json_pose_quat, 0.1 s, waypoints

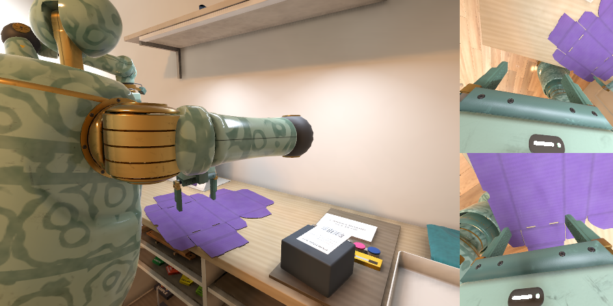R 416 -26 87, 6 8 -99, 96 -28 4, 110. L 434 338 308, 0 0 -100, 0 -100 0, 110. Base. Camera -89 -533 394, 78 58 -21, 59 -80 -1
{"right": {"position": [0.416, -0.026, 0.087], "rotation": [0.015, -0.799, -0.599, -0.050], "gripper": 0.110}, "left": {"position": [0.434, 0.338, 0.308], "rotation": [0.001, -1.000, -0.001, -0.001], "gripper": 0.110}, "base": [0.000, 0.000, 0.000]}

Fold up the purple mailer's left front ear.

{"right": {"position": [0.400, -0.042, 0.081], "rotation": [0.000, -0.813, -0.583, -0.002]}, "left": {"position": [0.433, 0.338, 0.308], "rotation": [0.000, -1.000, 0.000, 0.000]}, "base": [0.000, 0.000, 0.001]}
